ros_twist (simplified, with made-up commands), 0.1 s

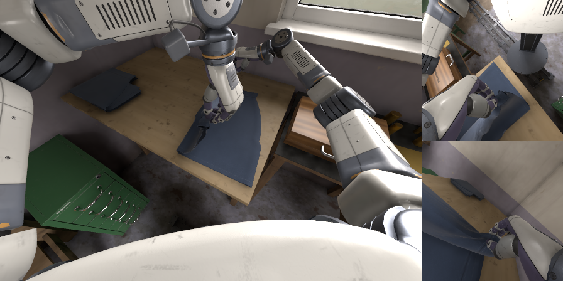R 756 -208 109, 22 33 -92, 50 77 40, 0, tips 21 48 121, 24 63 126, 4 59 125, -12 54 122, -28 55 109. L 395 -46 204, 30 38 -88, 55 68 48, 0, tips 18 -50 120, 16 -62 126, 4 -54 124, -12 -52 122, -27 -53 110. Base. Head -9 54. Camera 122 -11 468, 58 -9 -81, -15 -99 0

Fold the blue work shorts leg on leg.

right_twist: {linear: {x: -0.022, y: -0.031, z: -0.031}, angular: {x: 0.03, y: -0.04, z: 0.05}}
right_gripper: {position: 0.000}
right_thumb: {thumb_x: 0.000, thumb_y: 0.000, thumb_z: 0.000}
right_index: {index_x: 0.000, index_y: 0.000, index_z: 0.000}
right_middle: {middle_x: 0.000, middle_y: 0.000, middle_z: 0.000}
right_ring: {ring_x: 0.000, ring_y: 0.000, ring_z: 0.000}
right_little: {little_x: 0.000, little_y: 0.000, little_z: 0.000}
left_twist: {linear: {x: -0.056, y: -0.075, z: -0.090}, angular: {x: 0.08, y: -0.09, z: -0.04}}
left_gripper: {position: 0.000}
left_thumb: {thumb_x: 0.000, thumb_y: 0.000, thumb_z: 0.000}
left_index: {index_x: 0.000, index_y: 0.000, index_z: 0.000}
left_middle: {middle_x: 0.000, middle_y: 0.000, middle_z: 0.000}
left_ring: {ring_x: 0.000, ring_y: 0.000, ring_z: 0.000}
left_little: {little_x: 0.000, little_y: 0.000, little_z: 0.000}
cmd_vel: {linear: {x: 0.000, y: 0.000}, angular: {z: 0.00}}
head: {pan: 0.00, tilt: 0.00}
